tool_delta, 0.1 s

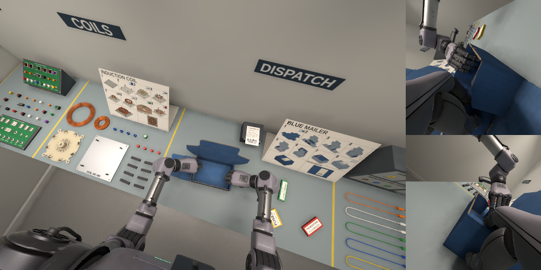R 153 902 67, -28 96 5, -93 -29 22, 4, tips 14 40 122, 22 59 124, 5 60 124, -12 61 121, -32 65 109. L -37 890 163, 33 86 39, -93 22 29, 0, tips 14 -42 123, 21 -55 126, 5 -53 124, -12 -43 56, -28 -40 51. Base. Camera 1787, 0 93 36, 100 0 0

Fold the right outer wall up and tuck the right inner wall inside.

R500502497489500501496t502523490i499488495m500496498r500497499l500499500 L500499500500500500500t503471485i499517492m500514491r500500500l500500500 B500500500
